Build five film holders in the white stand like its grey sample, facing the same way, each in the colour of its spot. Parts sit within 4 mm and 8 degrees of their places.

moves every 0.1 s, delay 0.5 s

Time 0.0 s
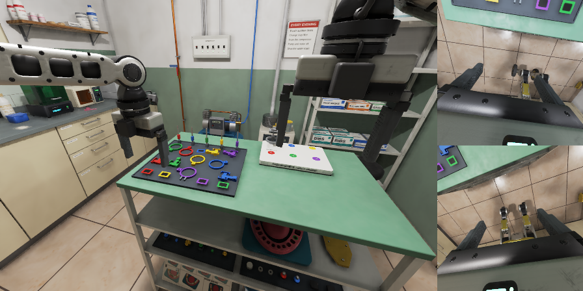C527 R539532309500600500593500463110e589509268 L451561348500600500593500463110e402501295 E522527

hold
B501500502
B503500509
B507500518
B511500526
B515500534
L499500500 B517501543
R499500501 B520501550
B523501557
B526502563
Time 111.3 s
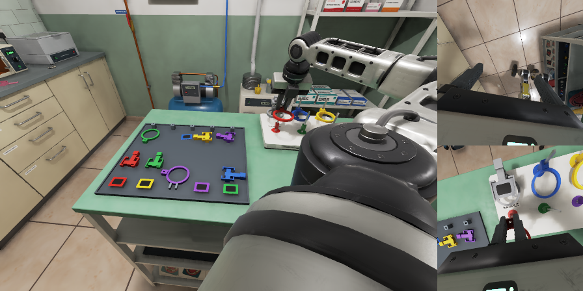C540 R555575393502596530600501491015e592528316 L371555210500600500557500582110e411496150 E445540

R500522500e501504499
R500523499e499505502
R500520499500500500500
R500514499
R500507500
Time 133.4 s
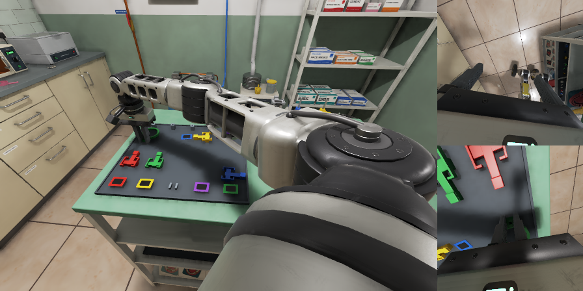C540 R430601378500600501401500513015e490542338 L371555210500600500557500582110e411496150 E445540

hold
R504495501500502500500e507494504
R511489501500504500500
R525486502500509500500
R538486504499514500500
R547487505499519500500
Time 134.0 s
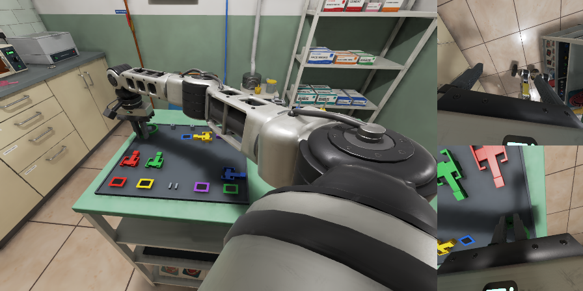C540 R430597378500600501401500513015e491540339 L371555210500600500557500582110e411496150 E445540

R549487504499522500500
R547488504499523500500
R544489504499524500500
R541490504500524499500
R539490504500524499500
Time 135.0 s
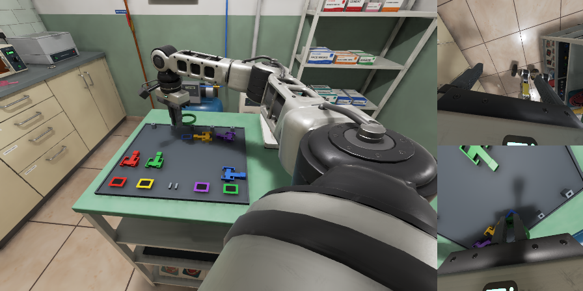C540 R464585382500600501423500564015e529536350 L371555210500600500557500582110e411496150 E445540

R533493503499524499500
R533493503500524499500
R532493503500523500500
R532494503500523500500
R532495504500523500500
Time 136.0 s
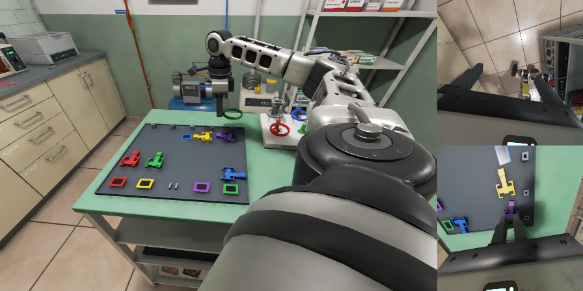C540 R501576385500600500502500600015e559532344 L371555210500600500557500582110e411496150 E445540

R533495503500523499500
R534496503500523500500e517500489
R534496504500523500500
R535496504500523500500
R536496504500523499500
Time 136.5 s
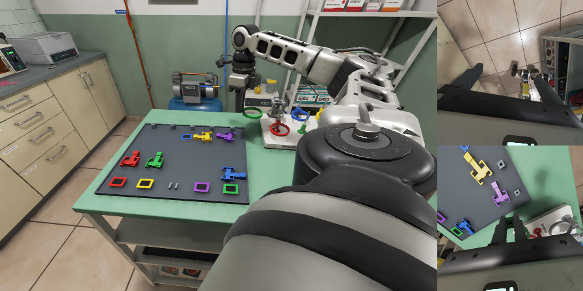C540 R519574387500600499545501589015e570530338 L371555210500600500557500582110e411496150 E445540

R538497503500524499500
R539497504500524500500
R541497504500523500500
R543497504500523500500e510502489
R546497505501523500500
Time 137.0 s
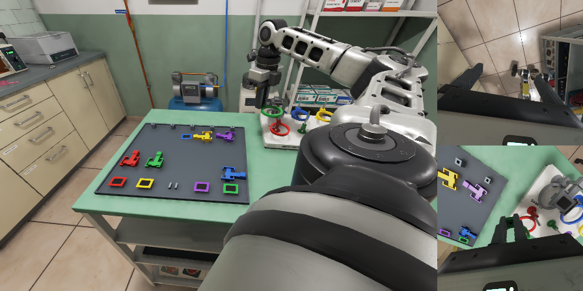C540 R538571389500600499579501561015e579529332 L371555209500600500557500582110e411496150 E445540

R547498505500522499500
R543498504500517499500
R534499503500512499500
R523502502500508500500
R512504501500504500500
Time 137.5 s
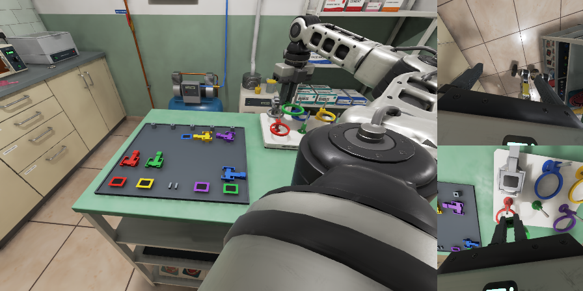C540 R560569391500600499598500521015e585529326 L371555210500600500557500582110e411496150 E445540

R505503501
hold
hold
hold
hold
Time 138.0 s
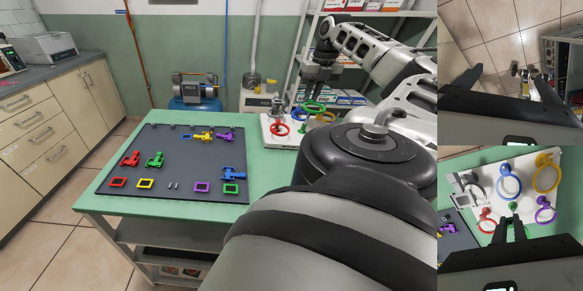C540 R580569394500600499600500492015e587528324 L371555210500600500557500582110e411496150 E445540

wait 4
R499502497500501500500
R498505494
R499506494
R500507494
R499507496
R499507498
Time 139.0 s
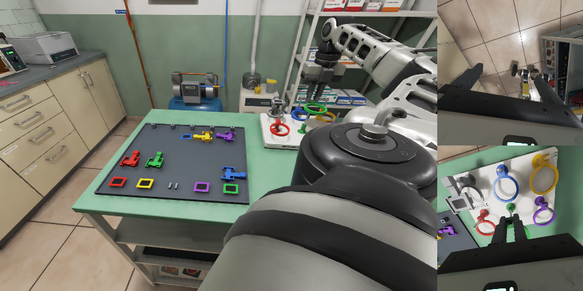C540 R581570394500600499600500491015e587528323 L371555210500600500557500582110e411496150 E445540

R500506499
R500506499
R500506500501500500500
R500506500
R500504500
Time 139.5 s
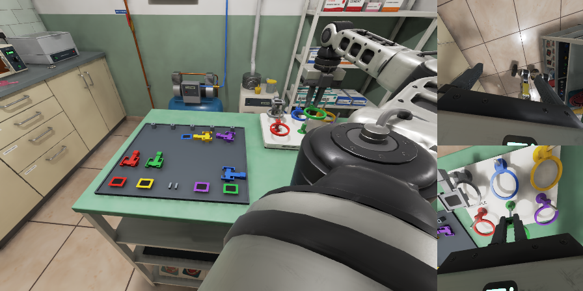C540 R580573391500600499600500490015e589529320 L371555210500600500557500582110e411496150 E445540

hold
R500500500
hold
R500501500
R500508500
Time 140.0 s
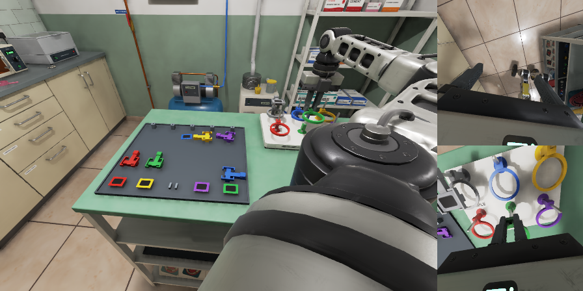C540 R580576391500600500600500490015e590529319 L371555210500600500557500582110e411496150 E445540

R500516500
R500521499
R500523499499499501500
R501520499
R500514500
R500507500
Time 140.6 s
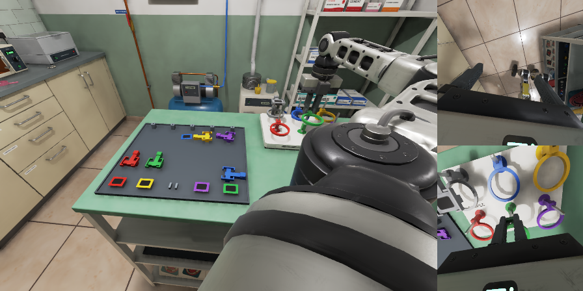C540 R580579391500600500600500490015e590529319 L371555210500600500557500582110e411496150 E445540

hold
hold
hold
R500500500
hold
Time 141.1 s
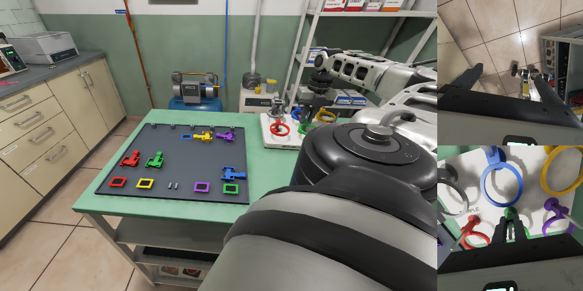C540 R580589390499600499600501491015e590530319 L371555210500600500557500582110e411496150 E445540

hold
hold
R500501500500500500521
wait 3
R500496500
R500488500
R501479500
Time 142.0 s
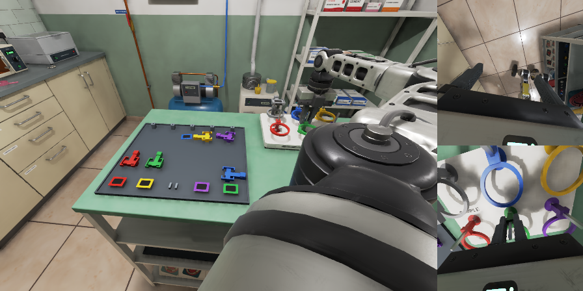C540 R580589390499600499600501491029e590530319 L371555210500600500557500582110e411496150 E445540

R501471500
R497469500500499499500
R487475500501496499500
R477483499502492500500
R469490499503487500500
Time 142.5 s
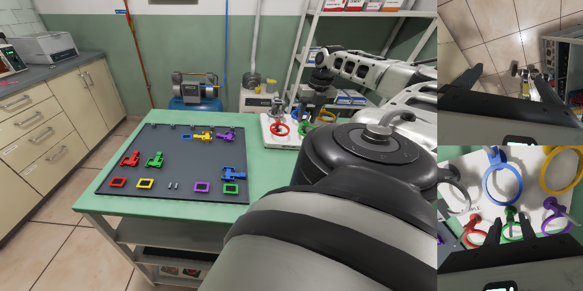C540 R580586390499600499600501491036e590530319 L371555210500600500557500582110e411496150 E445540

R465495499503484500500
R465498499503483501500
R468499498503483501500
R471500498503483501500
R472502499504483501500
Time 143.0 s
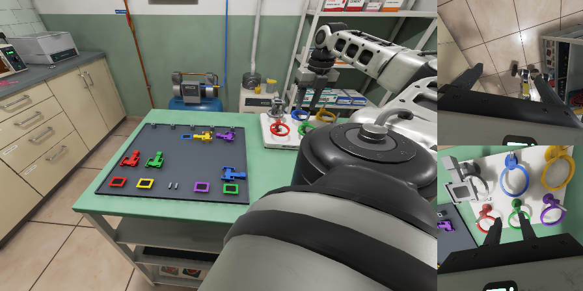C540 R574573390500600502600500500036e590528319 L371555210500600500557500582110e411496150 E445540

R472503499503483502500
R473504499503483502500
R474505499503482502500
R474506499503482502500e496505506
R473507499503483502500
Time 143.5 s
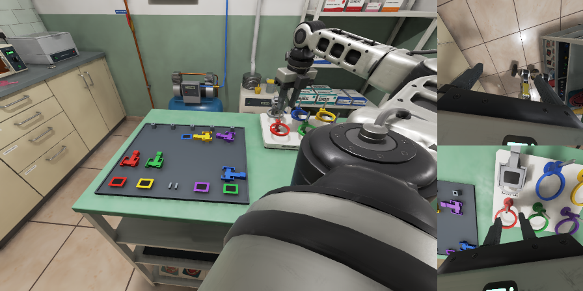C540 R556572389498600508595500531036e589528321 L371555210500600500557500582110e411496150 E445540

R473508499503483502500
R474509499503483503500
R473510498503483503500
R472510498502483503500
R471510498502483503500
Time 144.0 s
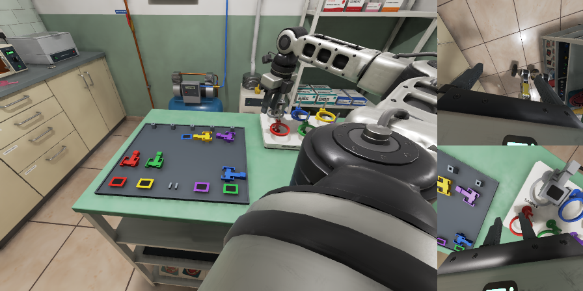C540 R541575389491599512579500561036e587529323 L371555210500600500557500582110e411496150 E445540

R470511498502483503500
R468512497502483503500
R464513497502483504500
R463514497501484504500
R466515498500487503500
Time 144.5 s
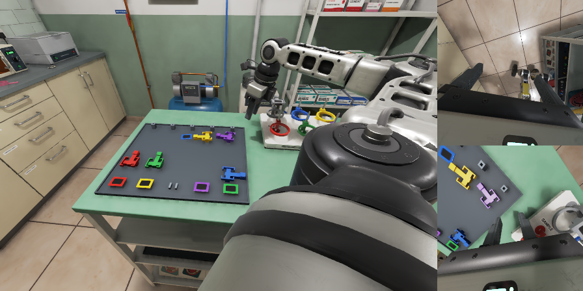C540 R526580388482598512556500583036e584530327 L371555210500600500557500582110e411496150 E445540

R474516498500491502500
R484515500501495501500
R493511501
R498506500
hold
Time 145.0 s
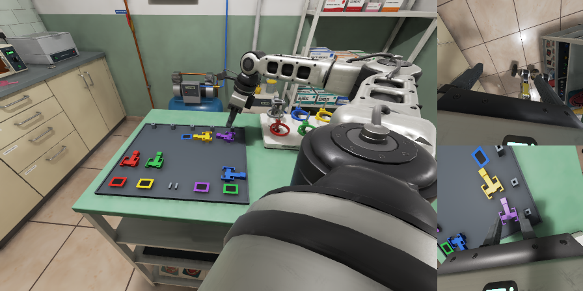C540 R508587386473596508528500596036e577531333 L371555210500600500557500582110e411496150 E445540

hold
hold
hold
hold
hold
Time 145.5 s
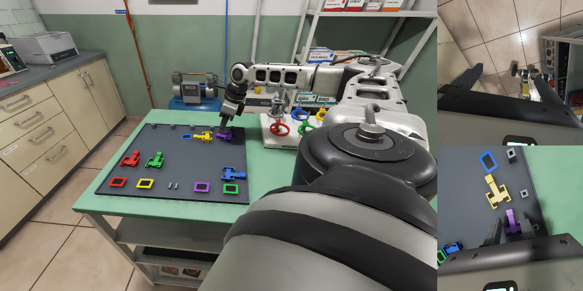C540 R501593386471596507521500598036e572532337 L371555210500600500557500582110e411496150 E445540

R496510501
R492519502499501500500
R492521502
R494518501
R497510500
R499503500
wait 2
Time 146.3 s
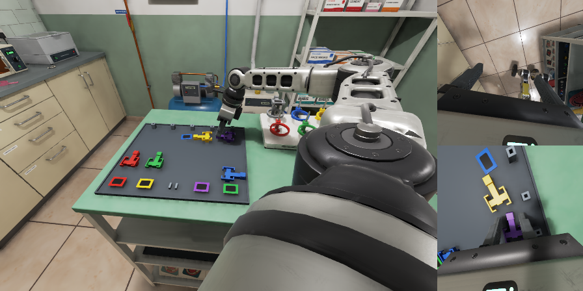C540 R499598387471596506522501597036e571532338 L371555210500600500557500582110e411496150 E445540

R500500500500500500464
hold
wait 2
R500497500
R500493500
R500488500
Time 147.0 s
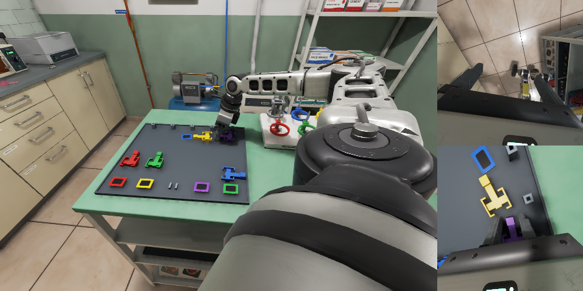C540 R498602387471596506522500597035e569533339 L371555210500600500557500582110e411496150 E445540

R500485500
R500488500
R500494500
hold
hold
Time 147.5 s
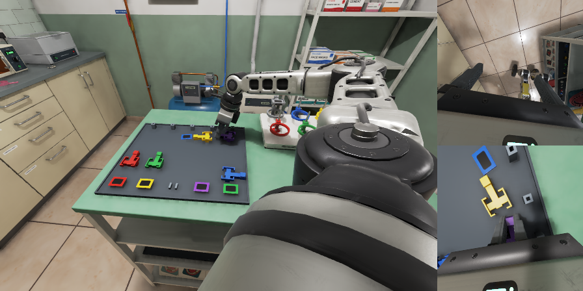C540 R498600387471596506522500597015e569533339 L371555210500600500557500582110e411496150 E445540

hold
R504495500
R510488500500502500500
R522480500500507500500
R534476501500511500500
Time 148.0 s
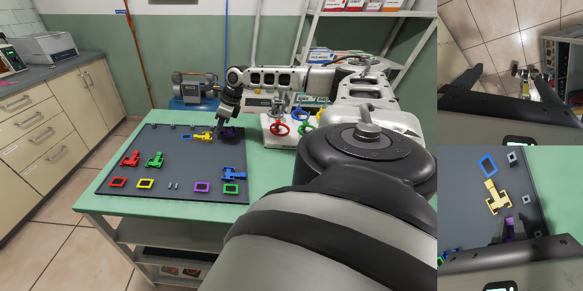C540 R498595387471596506522500597015e570532339 L371555210500600500557500582110e411496150 E445540

R541475501500514500500e527499479
R542475501500516500500e525500477
R541477501500518500500e523502478
R539479502500518500500e518501480
R536482502500518500500e515500482
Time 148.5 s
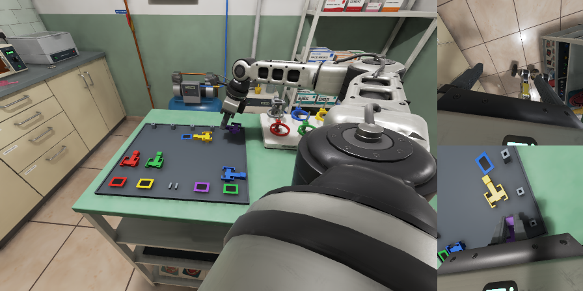C540 R505589387472596508529500596015e573531336 L371555210500600500557500582110e411496150 E445540

R535483502500518500500e512498484
R534484501500518500500
R533485501500517500500
R533487501500517500500
R533489501499518500500
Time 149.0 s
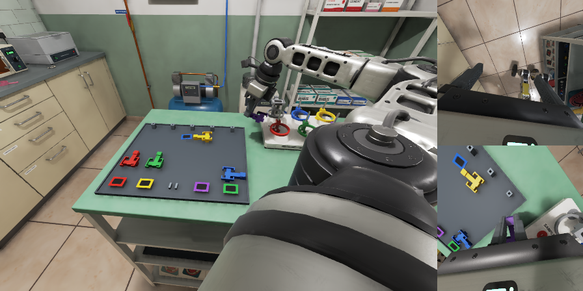C540 R527577388475595517557500582015e586531324 L371555210500600500557500582110e411496150 E445540

R533491501500518500500
R533493501500518500500
R534496501500518500500
R535499501500518500500
R537501501500518499500e506503488
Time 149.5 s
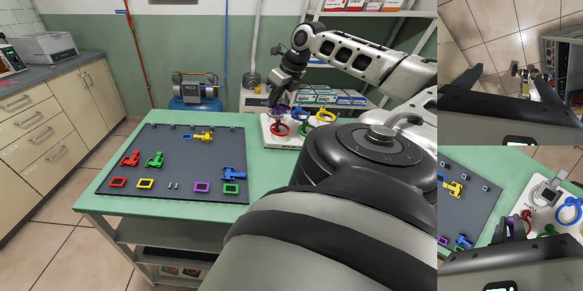C540 R546568388482595524581501558015e592530316 L371555210500600500557500582110e411496150 E445540

R538502501500518499500e505502489
R541504501500518500500e505499488
R543505500500517500500e505499488
R541505500500515500500e504502490
R537506501500513500500
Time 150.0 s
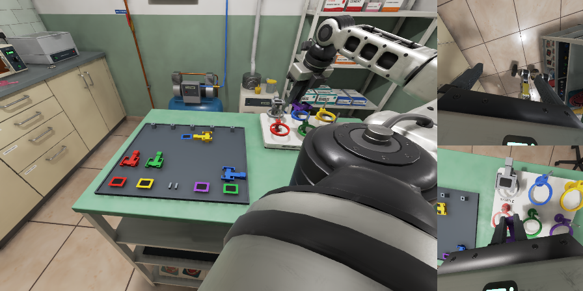C540 R564566389491595529596501527015e596529309 L371555210500600500557500582110e411496150 E445540

R528506500500508499500
R517505500500504499500
R508503500500502500500
hold
hold
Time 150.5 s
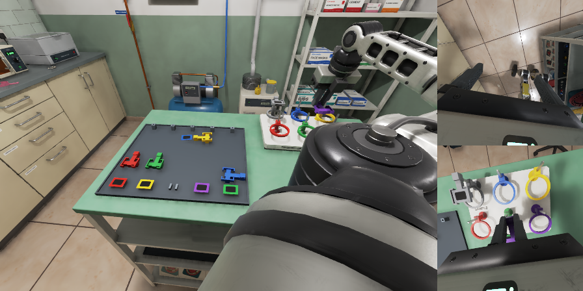C540 R586569389500595530600501496015e599530303 L371556210500600500557500582110e411496150 E445540

hold
hold
hold
hold
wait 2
R505500499
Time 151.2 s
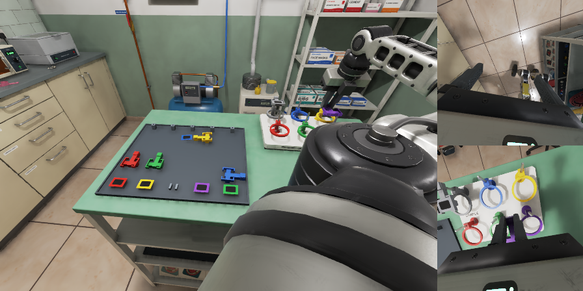C540 R593571389502595530599501490015e599530302 L371556210500600500557500582110e411496150 E445540

R511501498
R517502497
R520503497
R520503497
R517503497
R512503498500501499500
R507504499
R503505499
R501505499
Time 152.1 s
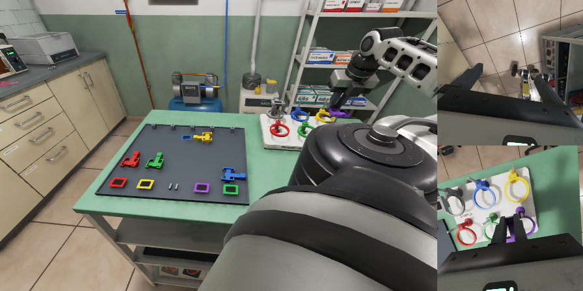C540 R599572388502595530599501490015e600531301 L371556210500600500557500582110e411496150 E445540

R500506500
R500507500
R500508500
R500508500
hold
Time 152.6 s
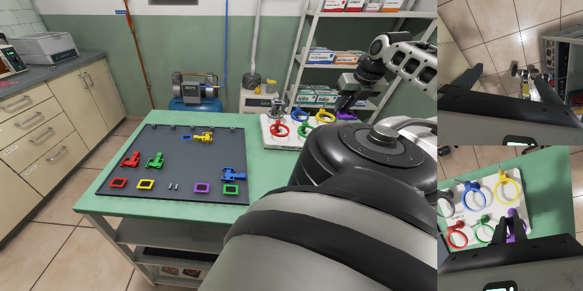C540 R605574387503595530599500489015e600531299 L371556210500600500557500582110e411496150 E445540

hold
hold
R500501500500500500521
hold
hold
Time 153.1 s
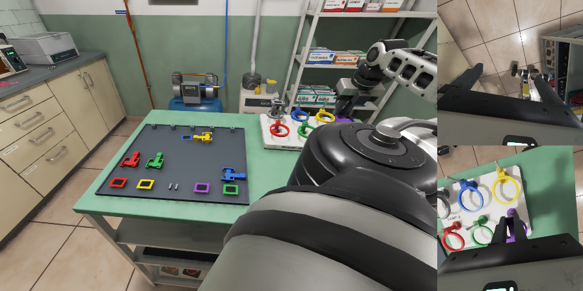C540 R605578387503595530599500489015e600533299 L371556210500600500557500582110e411496150 E445540

hold
R499498500
R499492498
R500485496
R500482495
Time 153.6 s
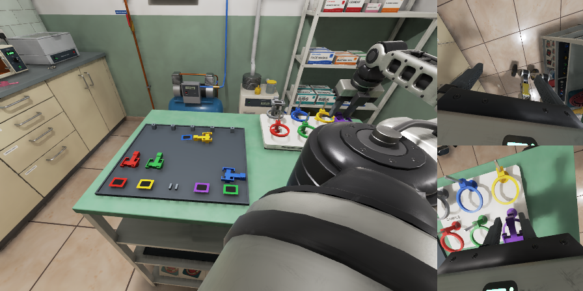C540 R605578387503595530599500489036e600533299 L371556210500600500557500582110e411496150 E445540

R499483496
R500490498
hold
hold
hold
